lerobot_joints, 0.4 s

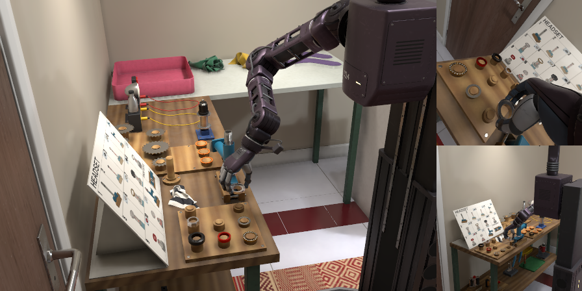R joints 47 47 -96 120 7 -64 80, 388 -95 887, 0 0 -100, 97 25 0, 38, tips 13 14 104, 18 64 105, 3 65 105, -10 59 102, -23 71 92. Torso joints 800. Base. Camera 611 913 1557, -15 -88 -46, -98 19 -4
{"j1.pos": 47.4, "j2.pos": 47.2, "j3.pos": -96.1, "j4.pos": 119.8, "j5.pos": 7.0, "j6.pos": -63.6, "j7.pos": 80.4, "grip.pos": 47, "thumb_x.pos": 13.1, "thumb_y.pos": 14.4, "thumb_z.pos": 104.1, "index_x.pos": 17.6, "index_y.pos": 63.9, "index_z.pos": 105.4, "middle_x.pos": 2.9, "middle_y.pos": 65.2, "middle_z.pos": 105.2, "ring_x.pos": -10.3, "ring_y.pos": 58.6, "ring_z.pos": 102.0, "little_x.pos": -22.7, "little_y.pos": 71.1, "little_z.pos": 91.7, "t1.pos": 799.6, "forward.pos": 0.0, "left.pos": 0.0, "turn_left.pos": 0.0}

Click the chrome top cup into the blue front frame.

{"j1.pos": 57.7, "j2.pos": 60.6, "j3.pos": -91.5, "j4.pos": 135.0, "j5.pos": 22.8, "j6.pos": -65.9, "j7.pos": 71.4, "grip.pos": 28, "thumb_x.pos": 14.0, "thumb_y.pos": 31.4, "thumb_z.pos": 100.5, "index_x.pos": 17.1, "index_y.pos": 52.4, "index_z.pos": 103.2, "middle_x.pos": 3.3, "middle_y.pos": 57.9, "middle_z.pos": 103.4, "ring_x.pos": -10.3, "ring_y.pos": 58.2, "ring_z.pos": 101.9, "little_x.pos": -22.6, "little_y.pos": 71.9, "little_z.pos": 91.7, "t1.pos": 799.6, "forward.pos": 0.0, "left.pos": 0.0, "turn_left.pos": 0.0}
